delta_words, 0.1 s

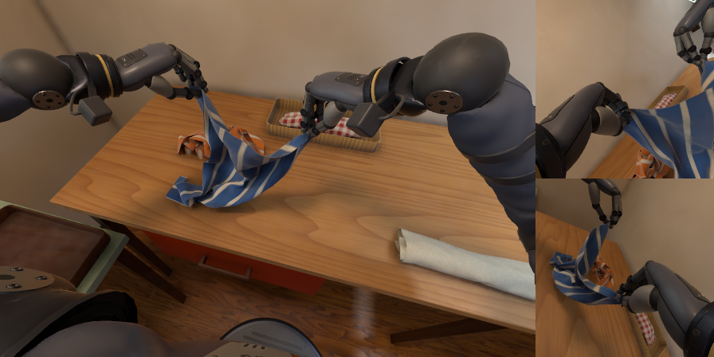R 79 276 332, -17 96 22, -60 -28 75, 0, tips 15 40 125, 22 53 126, 4 50 125, -12 48 122, -27 49 109. L -138 251 409, 44 80 40, -58 60 -55, 0, tips 16 -46 121, 20 -59 126, 4 -56 125, -12 -52 122, -28 -53 109. Base. Head 15 52. Camera 1408, 0 79 62, 100 0 0

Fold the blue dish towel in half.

R right 21 up 19 away 6 tipaway 1 cw 4 tipleft 1t503531485i497482491m501492496r500500500l499500500 L right 14 up 16 away 5 tipnear 1 ccw 1 tipleft 1t502481490i499516494m501506497r500500500l500500500
